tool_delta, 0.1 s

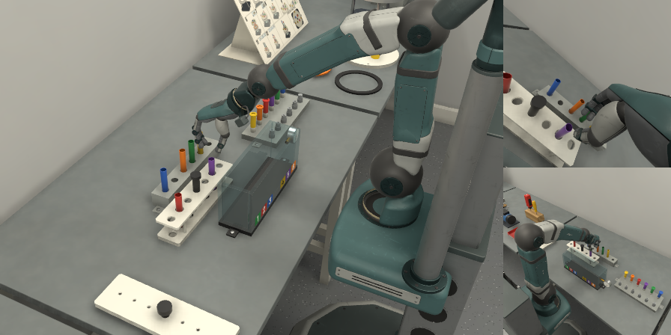R -87 803 1114, -9 100 -2, -90 -7 43, 28, tips 15 26 124, 21 69 126, 4 67 125. Base. Camera 938, 1 62 79, 100 -2 0

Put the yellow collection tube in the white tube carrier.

R470532488502497504499t500500500i500500500m500501500
